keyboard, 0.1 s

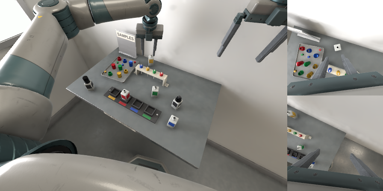R 364 268 379, 0 100 0, 97 0 -25, 128. L 28 413 608, 0 98 19, 100 1 -8, 52. Base. Camera 536, 0 81 58, 100 0 0

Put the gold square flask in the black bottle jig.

L> d4 f4 w7 q1
